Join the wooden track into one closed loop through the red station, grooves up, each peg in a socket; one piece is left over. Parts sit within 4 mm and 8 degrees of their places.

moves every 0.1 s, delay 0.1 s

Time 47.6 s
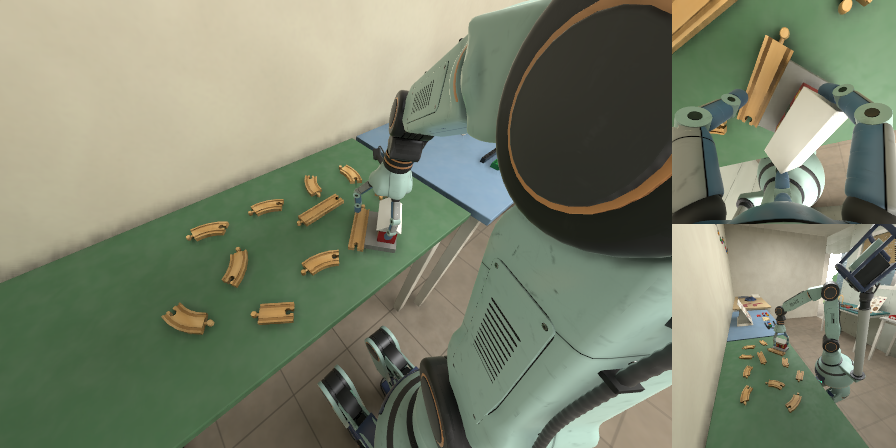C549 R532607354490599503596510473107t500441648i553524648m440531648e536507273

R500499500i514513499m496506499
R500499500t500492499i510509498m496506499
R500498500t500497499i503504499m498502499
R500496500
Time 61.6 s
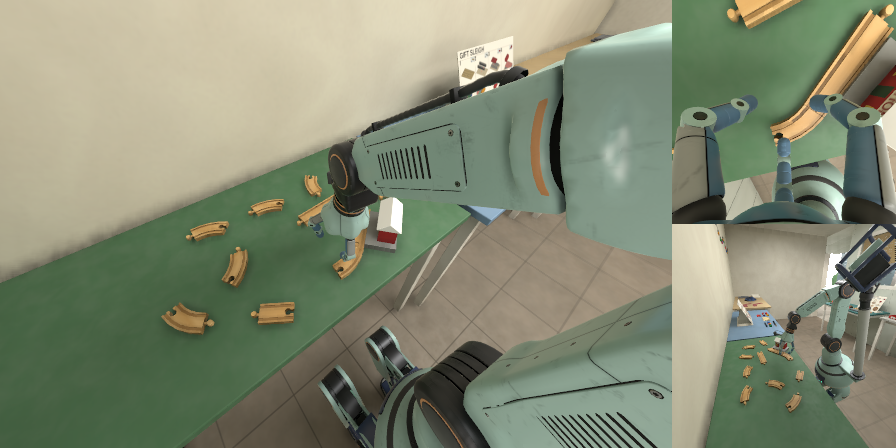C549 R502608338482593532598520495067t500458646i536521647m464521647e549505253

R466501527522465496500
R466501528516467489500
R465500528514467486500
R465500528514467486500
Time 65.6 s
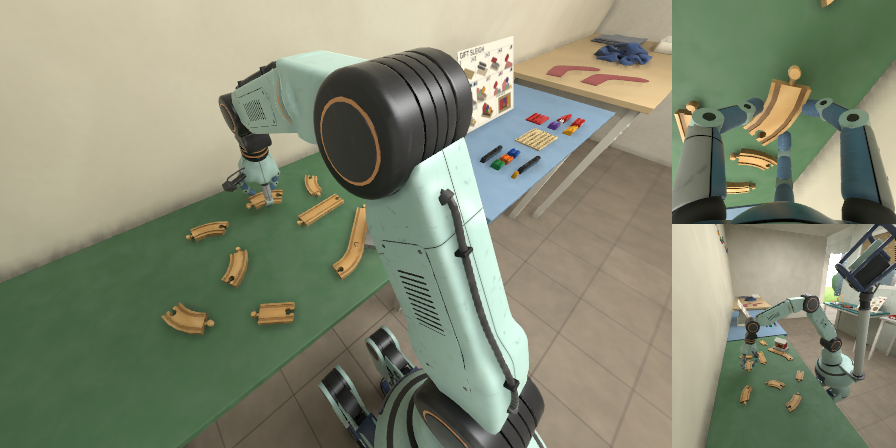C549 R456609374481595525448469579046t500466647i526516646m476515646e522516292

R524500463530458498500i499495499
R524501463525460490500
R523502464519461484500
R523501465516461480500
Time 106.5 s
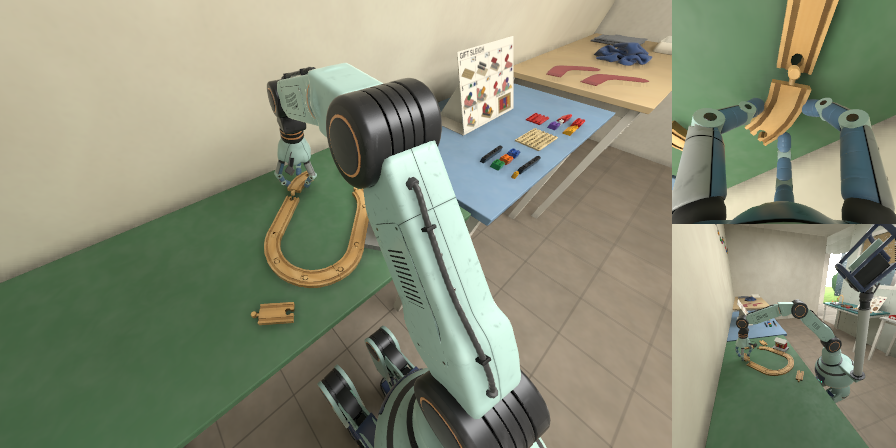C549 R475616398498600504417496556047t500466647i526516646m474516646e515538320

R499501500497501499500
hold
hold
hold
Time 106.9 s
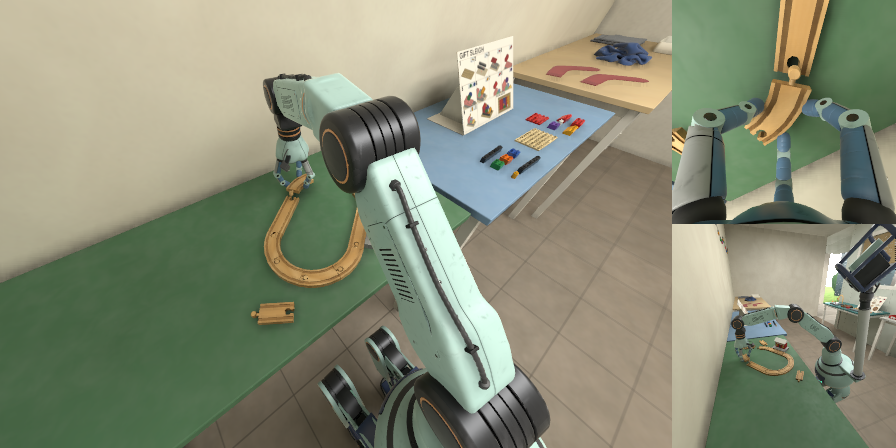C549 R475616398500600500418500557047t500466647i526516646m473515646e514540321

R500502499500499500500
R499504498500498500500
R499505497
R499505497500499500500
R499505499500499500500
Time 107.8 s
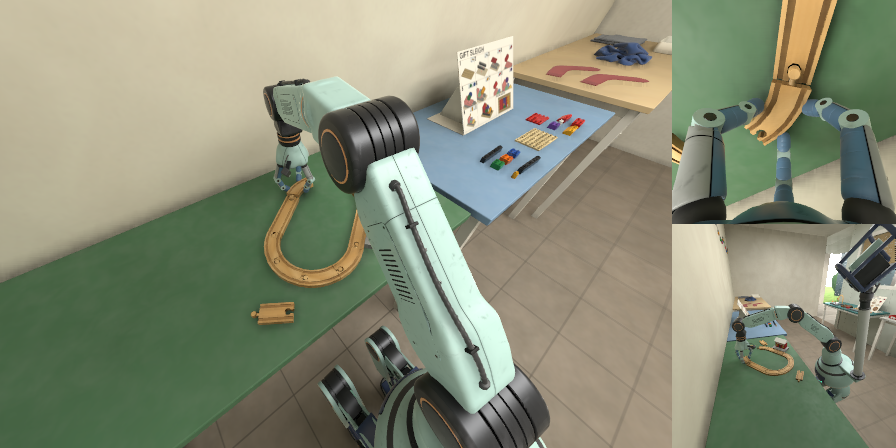C549 R474620397500600500417500555047t500466647i526516646m473515646e514540321

R500504500
R500504500
R500503500
hold
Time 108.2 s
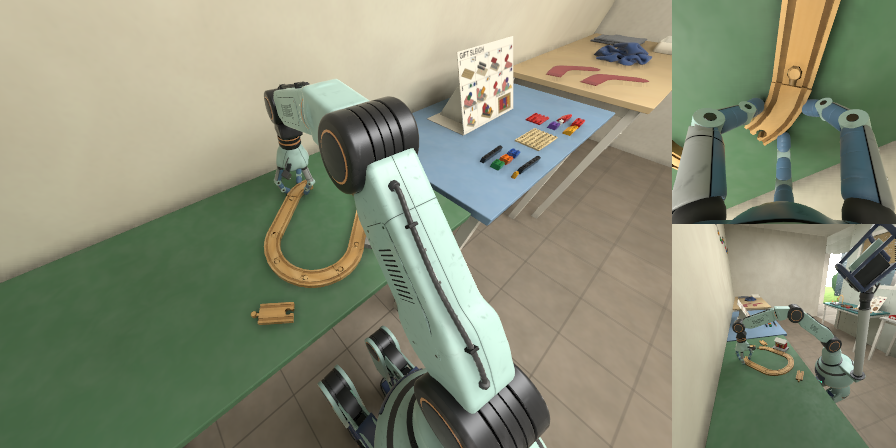C549 R474622396500600500417500555047t500466647i526516646m474515646e514540321

hold
Rt500505498i499496499m500498499
R500499500t500502500i500499500m500499500
Rt500499500i501501500m499501500
R500499500t500499500m498501500
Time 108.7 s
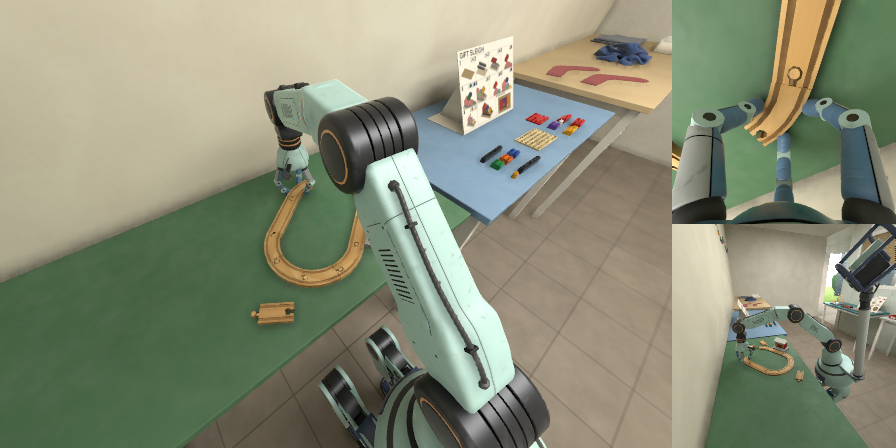C549 R474622396500600500417500555048t500465647i527516646m473515646e514540321

R500496500t500497500i503501500m496502500
R500491500501500500500t500493500i508504500m492504500
R501481500503500502500
R504473500507500504500i506503500m495503500
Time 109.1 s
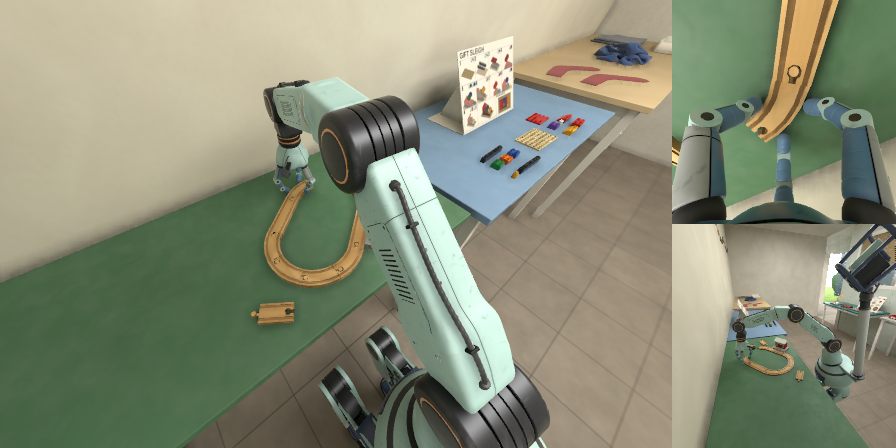C549 R474619396500600501417499555059t500460647i531519647m468518646e515538319

R512473503516499508500t500499499m497502500
R519480506524499512500
R529489508529499513500
R536497511530499511500
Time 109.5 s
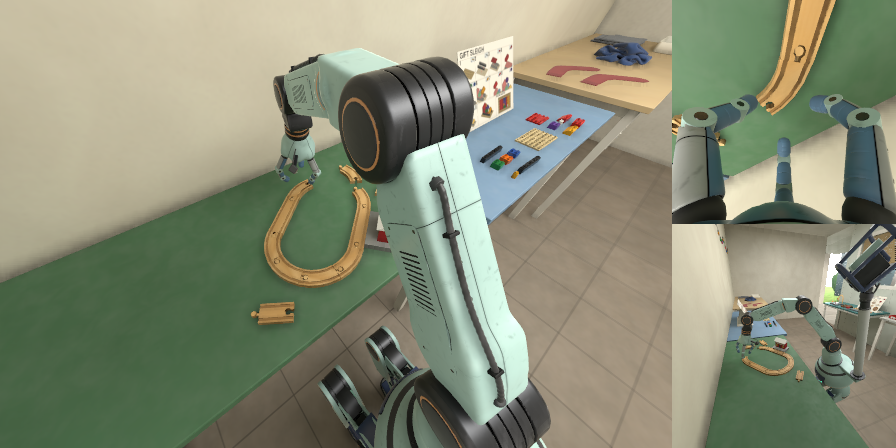C549 R480609399486595529418473550067t500458646i535521647m464521646e524521303

R540500514524500506500
R541500516515501501500
R540500517505501496500
R540500518496500493500
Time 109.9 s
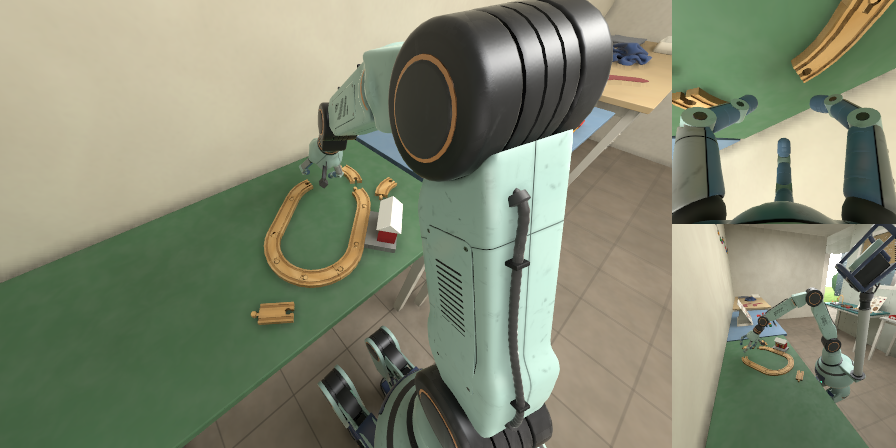C549 R497608406480581555420454539067t500458646i536521647m464521646e530516298

R539502520484500490500
R537506520474500488500
R531510517470500489500
R524513513470500490500
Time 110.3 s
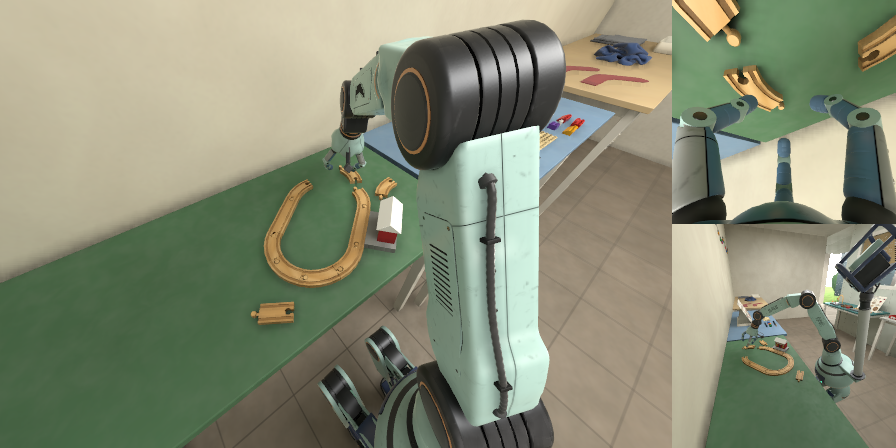C549 R514610413492595530415478548067t500458646i536521647m464521646e532527315

R515511508477500493500
R507508504486501496500
R502504501493501498500
hold
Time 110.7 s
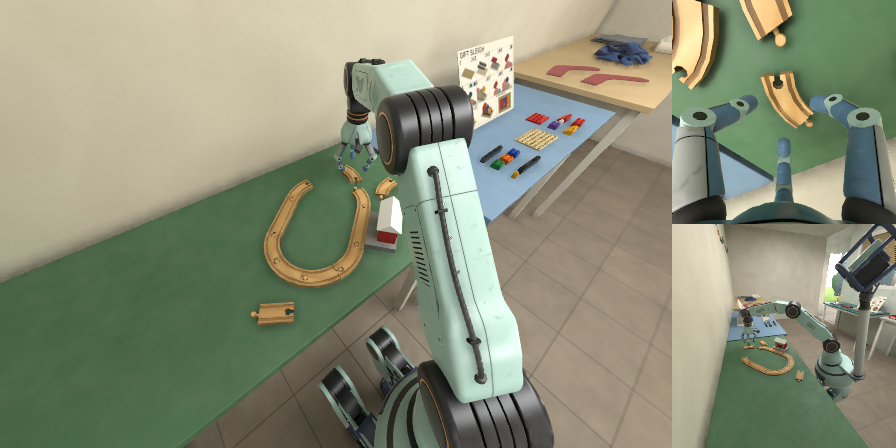C549 R520614415500600501414499551067t500458646i536521647m464521646e532541329

hold
hold
R500504500
R500509500
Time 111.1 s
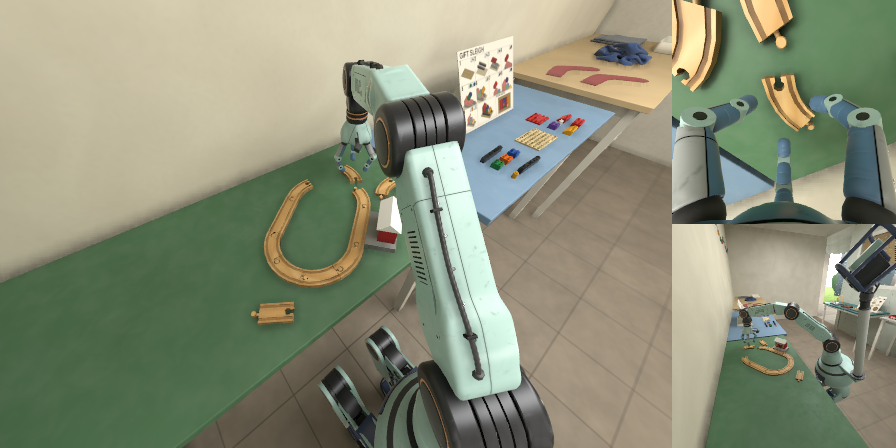C549 R520614415500600500414500551067t500458646i536521647m464521646e532541330

R500513501500499500500
R500515501t500504500i496497500m504498500
R500513500
R500510500t500504500i496497500
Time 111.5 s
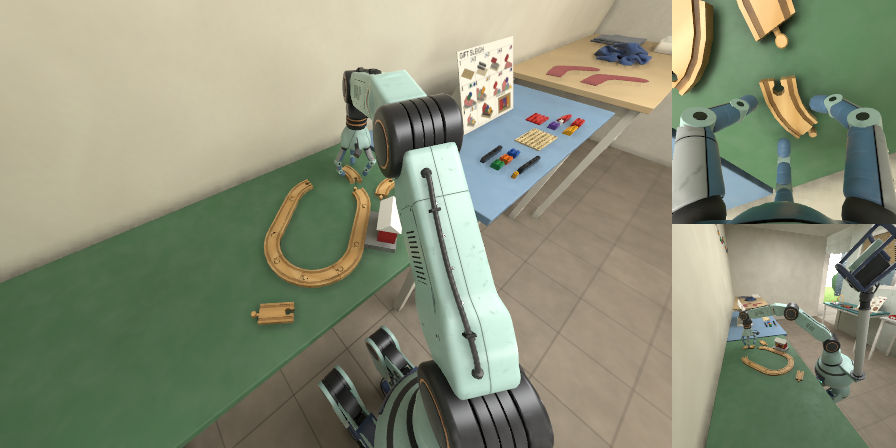C549 R520620415500600500414500551064t500460646i534520647m466520646e532543330

R500506500t500504500i496498500m504498500
Rt500504500i496498500m504498500
Rt500504500i496498500m504498500
Rt500504500i496498500m504498500
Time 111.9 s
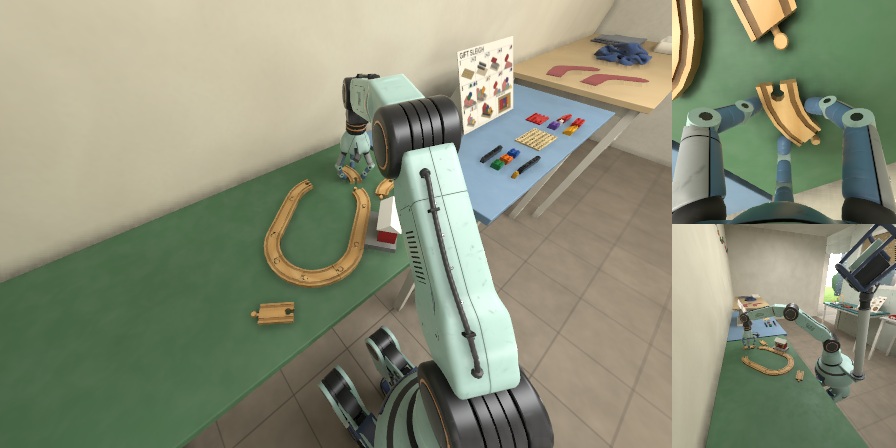C549 R520622415500600500414500551054t500465646i530517647m470518646e532543331

Rt500504500i499500500m499500500
Rt500501500i496498499m503498499
Rt500503499i493496498m506497498
hold
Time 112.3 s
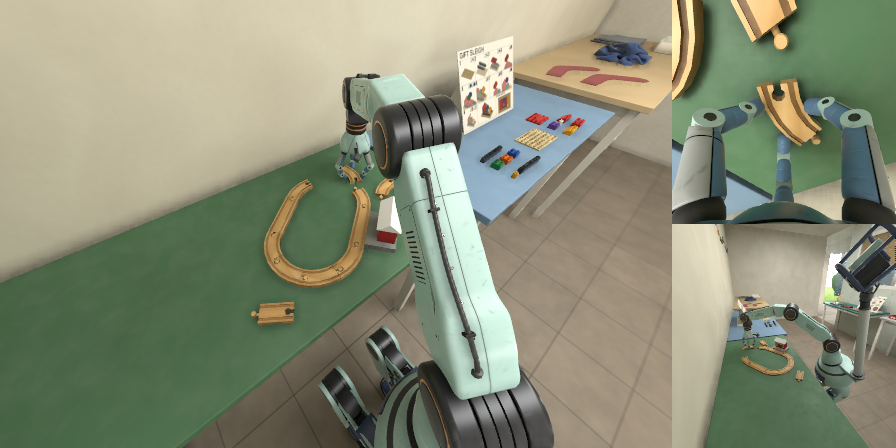C549 R520622415500600500414500551050t500467646i528517647m471516646e532543331

R500499500t500504499i493495498m506498499
R500495500
R500489500501500501500
R500481498506498501500i493496498
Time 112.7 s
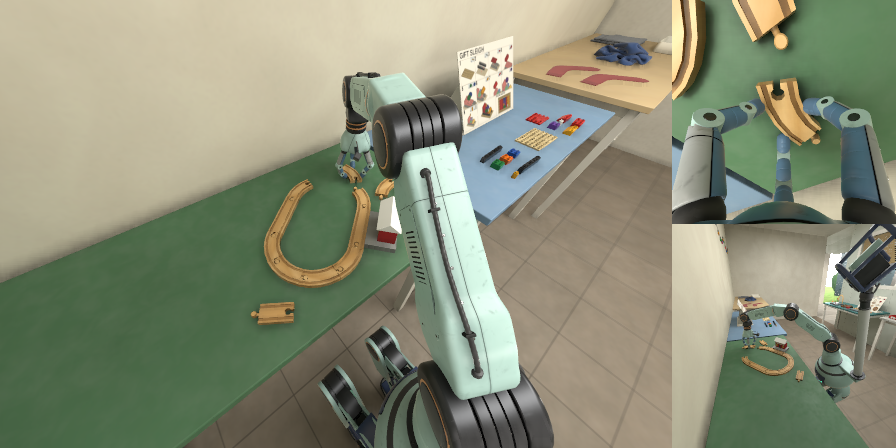C549 R520619415500600501414499551049t500467646i529516647m472516646e532542330

R498476494510496502500
R495481486514489502500
R493492481514482500500
R492501478504479498500
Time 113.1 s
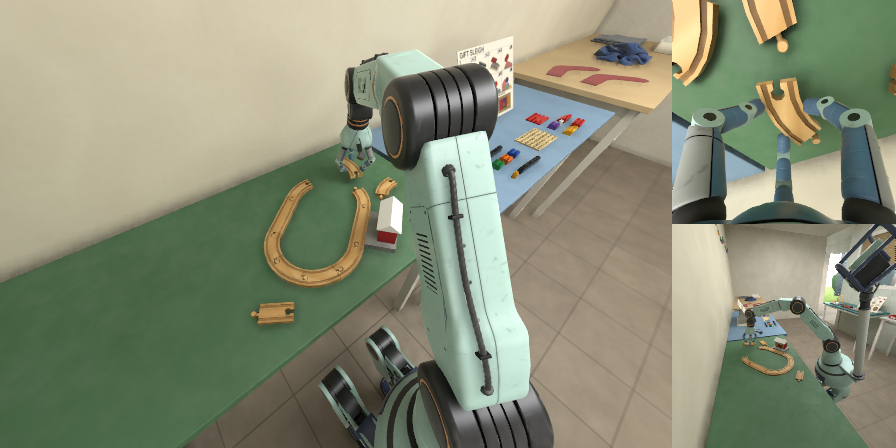C549 R518612411496598519407490535049t500467646i529516647m472516646e532527316

R492508479492479495500m506500499
R493510487486485495500
R496507494486492496500
R499504497491497498500
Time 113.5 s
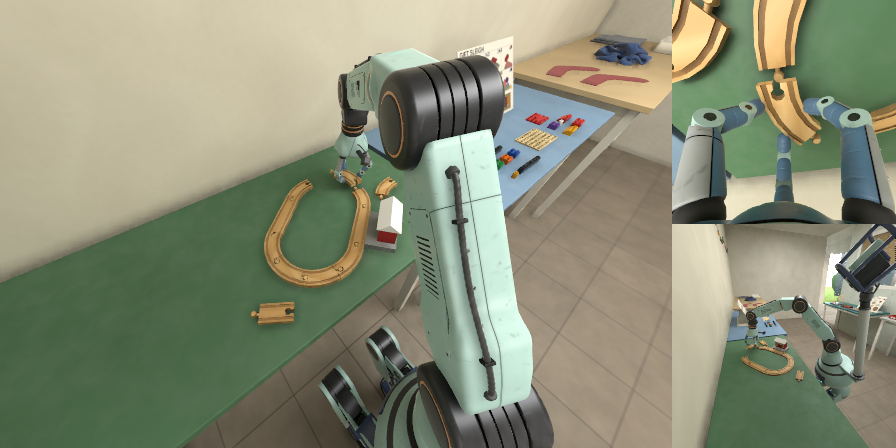C549 R515615404499600503401499513049t500468646i529516647m472516646e530531319

hold
hold
hold
hold
hold
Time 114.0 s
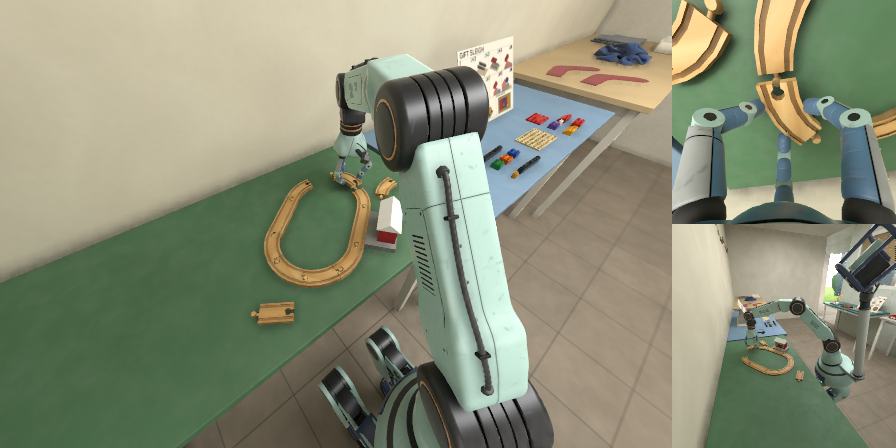C549 R515616403500600500401500513049t500468646i529516647m472516646e530532320

R500501500
R501503500
R502505499
R502506499
R501505499500501500500
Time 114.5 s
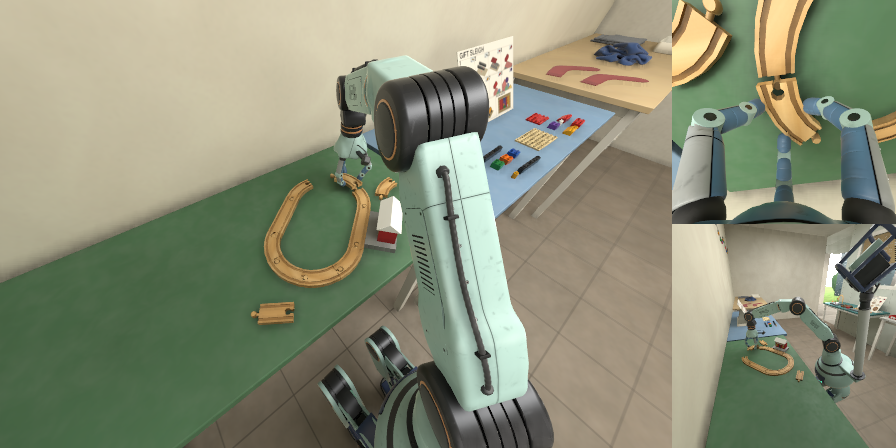C549 R516618403500600500401500513049t500468646i529516647m472516646e530532320

R500505499
R500504500
R500505500
R500505500
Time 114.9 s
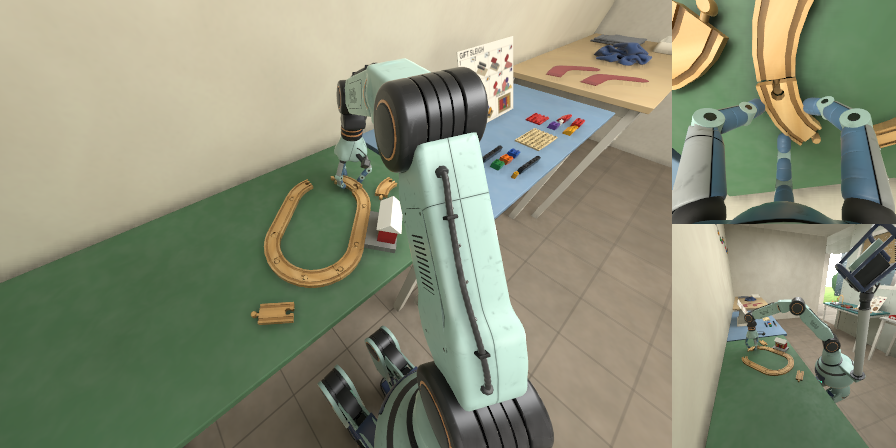C549 R516620403500600500401500514049t500468646i529516647m472516646e530532321

R500505500
R500504500
R500503499
R500502499
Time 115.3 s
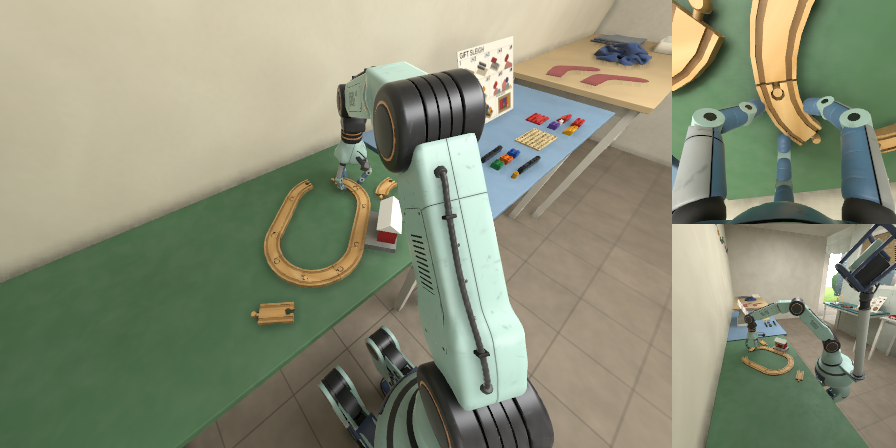C549 R516622403500600500401500514049t500468646i529516647m472516646e530532321

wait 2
R500500500t500501500i496498499m503500500
R500499500t500499500i499500500m501500500
Rt500498500i502501500m498501500
R500499500t500499500i501500500m499500500
R500496500t500498500i502501500m498502500
